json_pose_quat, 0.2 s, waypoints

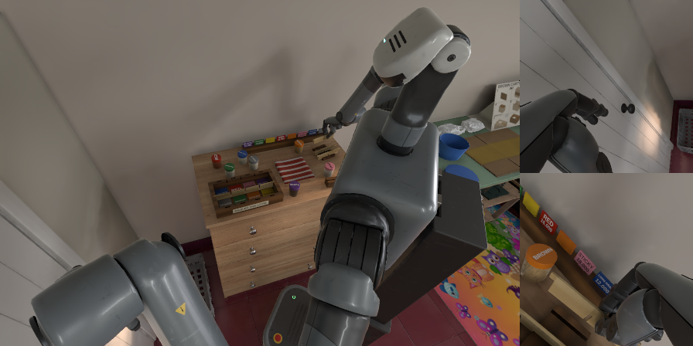R 270 -659 95, 5 -3 -100, 85 -52 6, 0, tips 17 39 123, 24 54 125, 6 53 124, -13 35 64. L 396 456 458, 0 0 -100, -100 0 0, 96, tips 17 13 122, 29 -106 123, 6 -107 125, -18 -107 121. Base. Camera 116 473 920, 30 -63 -72, -89 -45 2
{"right": {"position": [0.270, -0.659, 0.095], "rotation": [0.028, 0.871, 0.491, 0.014], "gripper": 0.000, "thumb": [0.017, 0.039, 0.123], "index": [0.024, 0.054, 0.125], "middle": [0.006, 0.053, 0.124], "ring": [-0.013, 0.035, 0.064]}, "left": {"position": [0.396, 0.456, 0.458], "rotation": [0.001, -0.707, 0.707, 0.000], "gripper": 0.096, "thumb": [0.017, 0.013, 0.122], "index": [0.029, -0.106, 0.123], "middle": [0.006, -0.107, 0.125], "ring": [-0.018, -0.107, 0.121]}, "base": [0.000, 0.000, 0.000]}

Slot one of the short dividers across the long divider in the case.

{"right": {"position": [0.264, -0.649, 0.138], "rotation": [0.027, 0.871, 0.490, 0.014], "thumb": [0.021, 0.064, 0.112], "index": [0.023, 0.040, 0.119], "middle": [0.006, 0.044, 0.118]}, "left": {"position": [0.397, 0.458, 0.457], "rotation": [0.000, -0.707, 0.707, 0.000]}}
